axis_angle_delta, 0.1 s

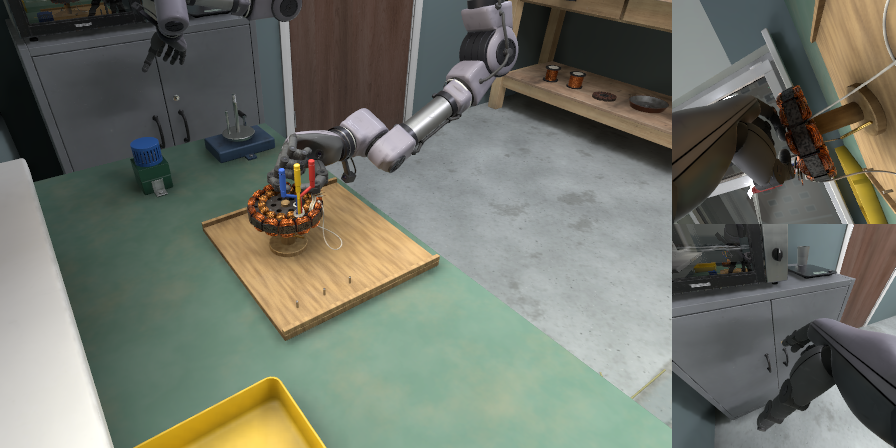R 499 -438 142, 44 -37 -82, -64 -77 0, 96, tips 15 -12 123, 26 105 124, 5 106 125, -16 106 122, -40 102 103. L 505 362 132, 63 76 -13, -77 61 -18, 4, tips 15 -33 108, 22 -60 110, 5 -44 74, -11 -40 66, -27 -38 59. Base. Camera 825 972 556, -45 -68 -58, -83 55 0

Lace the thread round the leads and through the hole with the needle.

right position: 0.0 0.0 0.0; index: 0.0 0.0 0.0; middle: 0.0 0.0 0.0; ring: 0.0 0.0 0.0
left position: -0.3 -1.7 3.3; gripper: 1.6; thumb: 0.0 1.0 0.1; index: 0.1 -1.0 0.0; middle: 0.0 0.0 0.0; ring: 0.0 0.0 0.0; little: 0.0 0.0 -0.1
base: 0.0 0.0 0.0
